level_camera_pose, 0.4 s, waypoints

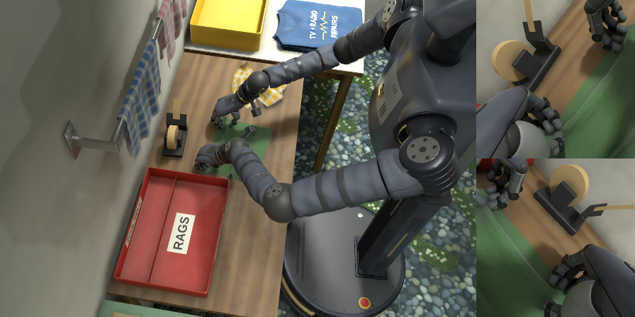R 3 1305 986, 2 100 0, -99 2 -11, 19, tips 15 33 123, 21 66 124, 4 67 124, -13 64 122, -28 66 110. L -40 1307 820, 2 100 0, 83 -2 -56, 4, tips 17 -43 119, 21 -60 123, 4 -65 123, -13 -65 122, -28 -66 110. Base. Camera 2099, 3 84 54, 100 -3 0
R501826496502600500401502489019t500500500i500500500m500500500r500500500l500500500 L490827455502600500583498444004t500500500i500500500m500500500r500500500l500500500 B500500500

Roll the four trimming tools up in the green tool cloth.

R502828497502600500401502490000t502517495i499489497m500494498r500497500l500497500 L491828454502600499583497444000t499501502i500504500m500502500r500505500l500505500
